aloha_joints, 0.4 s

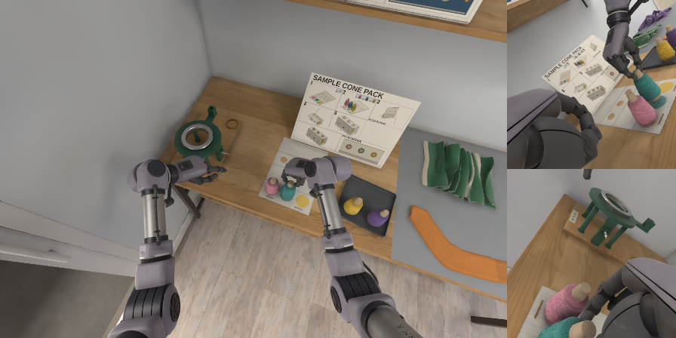R joints 18 2 85 28 -76 -45, 554 -213 121, 0 0 -100, 72 70 -1, 7, tips 15 31 124, 22 61 125, 5 45 63, -12 43 55, -28 40 51. L joints 28 -4 76 47 -81 -65, 592 82 178, 12 -28 -95, -35 88 -31, 0, tips 33 -78 95, 26 -110 121, 5 -40 64, -11 -38 59, -27 -36 55. Torso joints 678. Base. Camera 224 -11 892, 47 -8 -88, -18 -98 0
[0.487, -0.064, 1.333, 0.812, -1.405, -1.136, 0.00, 0.033, -0.078, 0.095, 0.026, -0.110, 0.121, 0.005, -0.040, 0.064, -0.011, -0.038, 0.059, -0.027, -0.036, 0.055, 0.319, 0.042, 1.477, 0.486, -1.332, -0.778, 0.08, 0.015, 0.031, 0.124, 0.022, 0.061, 0.125, 0.005, 0.045, 0.063, -0.012, 0.043, 0.055, -0.028, 0.040, 0.051, 0.678, 0.000, 0.000, 0.000]

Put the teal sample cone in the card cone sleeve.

[0.487, -0.064, 1.333, 0.813, -1.405, -1.136, 0.00, 0.033, -0.078, 0.095, 0.026, -0.110, 0.121, 0.005, -0.040, 0.063, -0.011, -0.038, 0.059, -0.027, -0.036, 0.055, 0.317, 0.036, 1.424, 0.487, -1.281, -0.805, 0.00, 0.016, 0.041, 0.121, 0.021, 0.051, 0.121, 0.005, 0.045, 0.063, -0.012, 0.043, 0.055, -0.028, 0.040, 0.050, 0.678, 0.000, 0.000, 0.000]
